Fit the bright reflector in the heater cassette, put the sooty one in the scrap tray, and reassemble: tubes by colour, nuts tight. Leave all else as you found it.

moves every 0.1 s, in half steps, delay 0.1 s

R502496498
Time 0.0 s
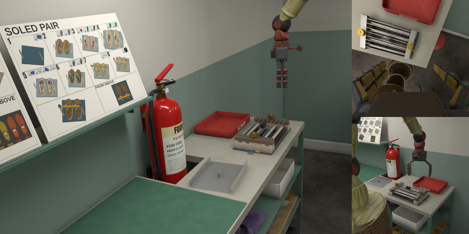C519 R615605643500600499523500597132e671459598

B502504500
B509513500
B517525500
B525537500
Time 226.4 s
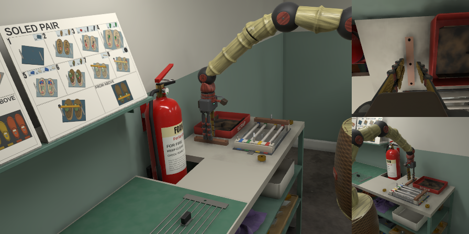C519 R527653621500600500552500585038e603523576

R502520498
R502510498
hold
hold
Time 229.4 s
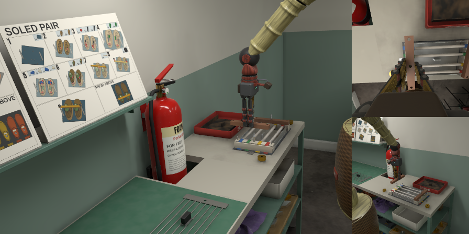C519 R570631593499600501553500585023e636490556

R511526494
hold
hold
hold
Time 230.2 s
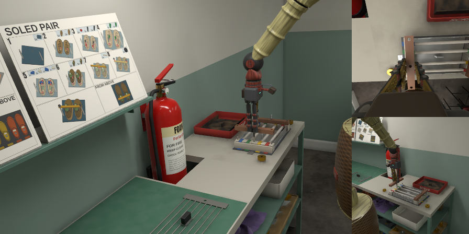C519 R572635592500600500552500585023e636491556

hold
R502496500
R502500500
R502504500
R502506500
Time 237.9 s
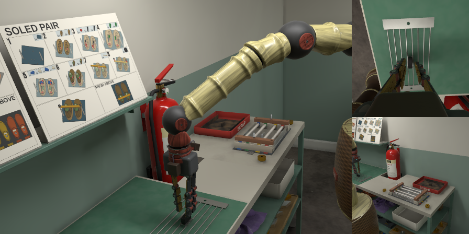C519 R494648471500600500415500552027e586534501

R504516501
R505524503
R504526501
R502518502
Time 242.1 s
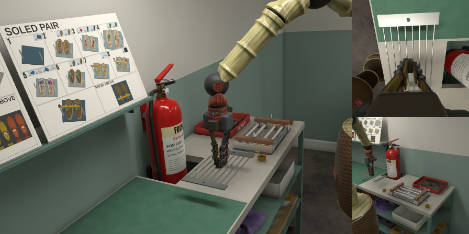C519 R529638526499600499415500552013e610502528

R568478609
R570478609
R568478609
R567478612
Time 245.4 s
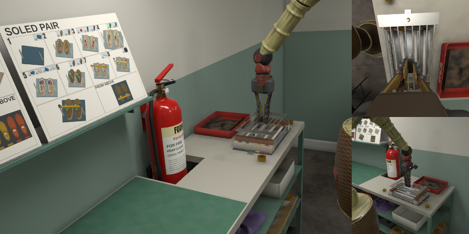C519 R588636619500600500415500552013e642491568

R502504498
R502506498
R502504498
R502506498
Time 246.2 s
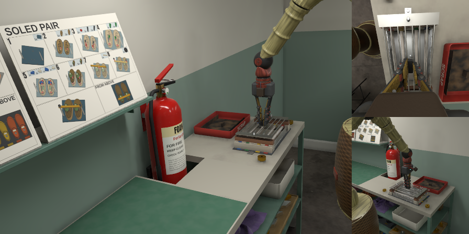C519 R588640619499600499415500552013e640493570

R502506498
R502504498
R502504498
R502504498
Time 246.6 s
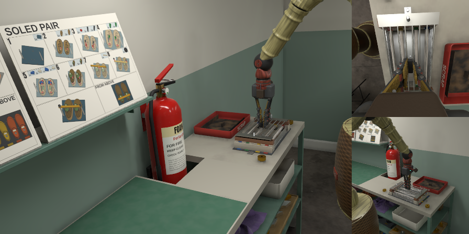C519 R588642619499600499415500552013e639494571

R502496498500500500500
R502496498502500500500
hold
hold
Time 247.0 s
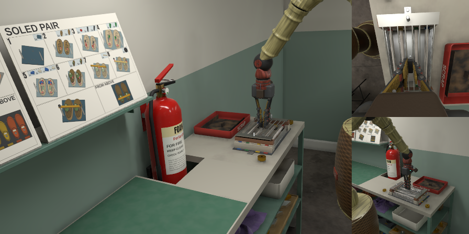C519 R588642619499600499415500552013e639494571

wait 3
R504496497
R506496497
R504496497502498500500
R502494500
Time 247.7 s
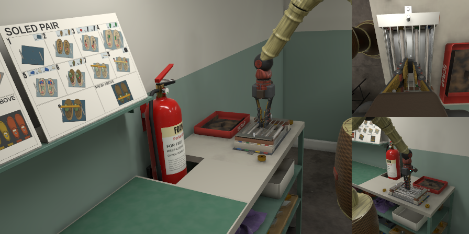C519 R588642619499600500415500552013e639494570

R500494500
R500496500500500500500
hold
R499494496
R499494496
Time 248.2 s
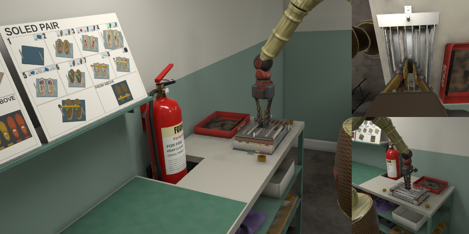C519 R588642619500600500415500552013e639494570

hold
R503496495
hold
R504496497
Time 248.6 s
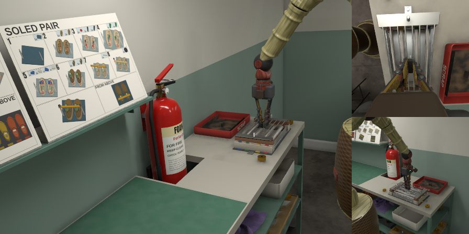C519 R588642618499600500415500552013e639494570

R502498500
hold
R500500498
hold
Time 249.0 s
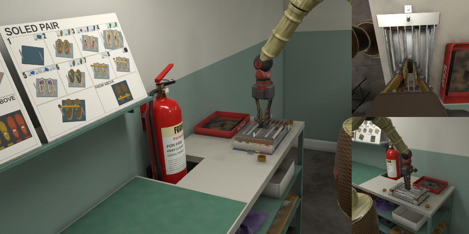C519 R588642619500600500415500552013e639494570

hold
hold
R502494498500500500500
hold
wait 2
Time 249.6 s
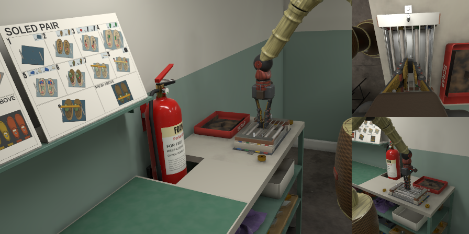C519 R588642619500600500415500552013e639494570

R502496498500500500514
hold
hold
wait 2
R502498498
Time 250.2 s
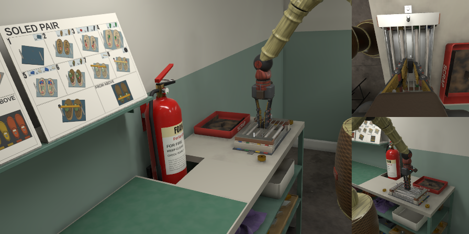C519 R588642619500600500415500552022e639494570

hold
hold
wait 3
R502496498500500502500
hold
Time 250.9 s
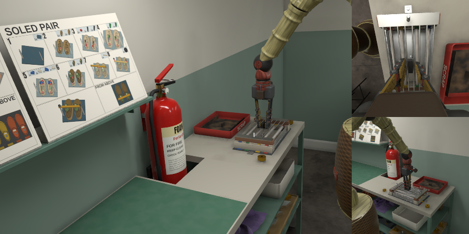C519 R588642619500600500415500552027e639494571

R504496497
hold
R502496498
hold
R502484498
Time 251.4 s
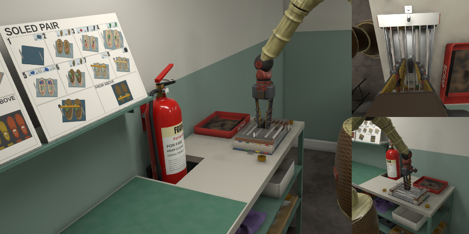C519 R588642618499600500415499552027e639494570

R502468498500500500517
R501452496
R501448492
R495454468500498500500
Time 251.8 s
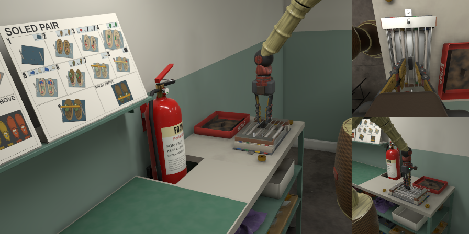C519 R588636618499600500415499552027e641491568

R487468437500496500500
R476484406500494500500
R471500387500492500500
R470510379498490500500
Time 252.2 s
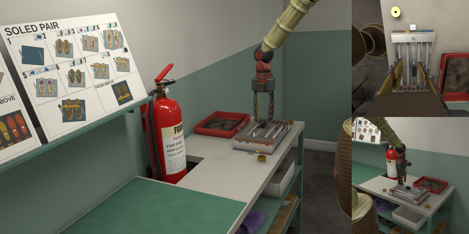C519 R585631604499600500413499549044e644487560

R470512377498488500500
R470520379498490500500
R473528381498490500500
R474546393498492500500
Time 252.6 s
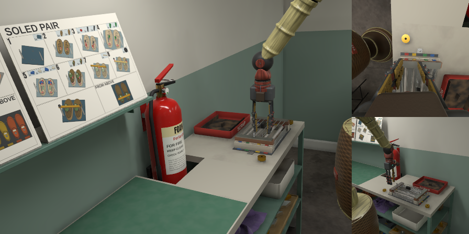C519 R578635580500600501410499543044e642486550

R479562408498494500500
R487566437
R493556469496498501500
R499534492
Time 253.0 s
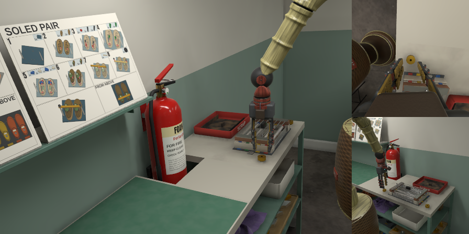C519 R574647563500600501408500539044e633491545

hold
R502498502
R502496500500500502500
R502498500
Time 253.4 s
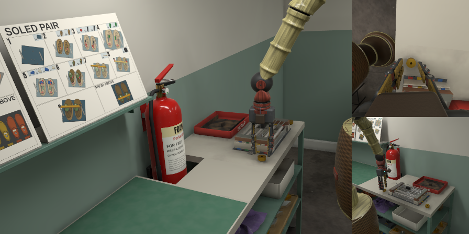C519 R574650563500600500408500539044e630493546

hold
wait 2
R502498502
R503498504
hold
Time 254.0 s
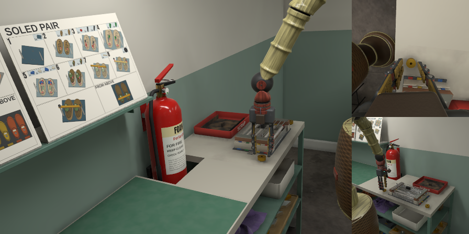C519 R574650563500600500408500539044e630493546

hold
R502496502
hold
R502502502
R500516502
R500528502
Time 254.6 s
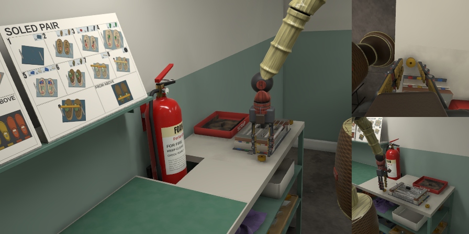C519 R574650563500600500408500539044e630493546

R500528500
R502520500
R500508500500500500500
hold
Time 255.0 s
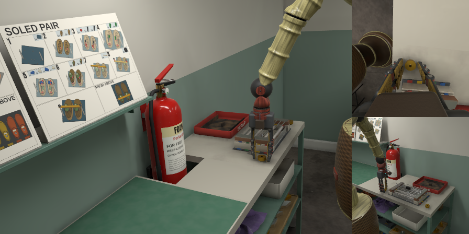C519 R574656563500600500408500539044e626497547

hold
R502496502500500500460
R502496502500500500460
R502498502500500500460
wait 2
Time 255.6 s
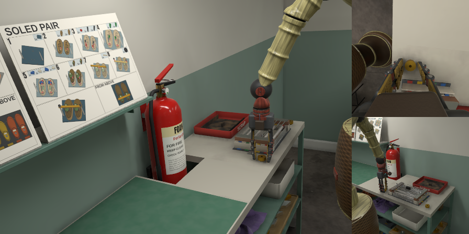C519 R574656563500600500408500539044e626497548

R502496500
hold
hold
hold
R502498502500500500461
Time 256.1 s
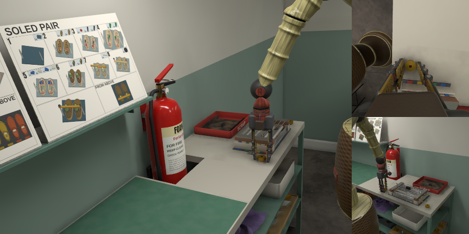C519 R574656563500600500408500539035e626497548

hold
hold
hold
hold
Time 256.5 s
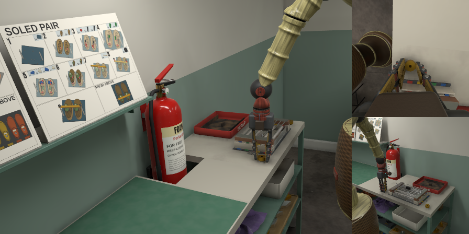C519 R574656563500600500408500539032e626497548

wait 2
R502482502
R503464504
R501440520500498502500
R500426542500494500500
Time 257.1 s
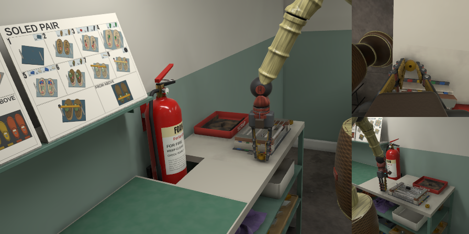C519 R574653564500600500408500539031e628495547

R497420573500488500500
R496426596500486500500
R495438602500486500500
R496452596502486498500
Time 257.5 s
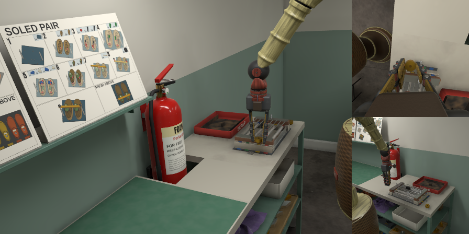C519 R573639576499600500405500532031e636489550

R498478571502490498500
R498502543502494500500
R501510518
hold
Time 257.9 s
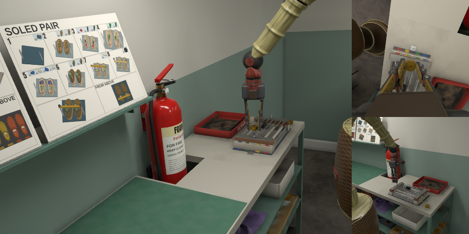C519 R572634591500600499403500525031e636489556

hold
hold
hold
hold
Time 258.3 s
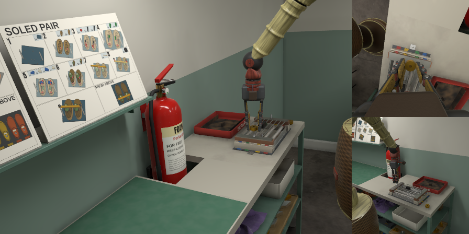C519 R572635592500600500403500525031e636489556

R500498498
hold
hold
hold
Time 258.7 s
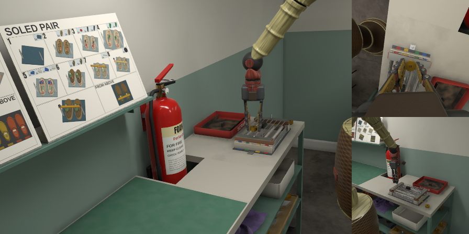C519 R572635592500600500403500525031e635489556

R504498499
R506502501
R506506501
R504506499
R502506500
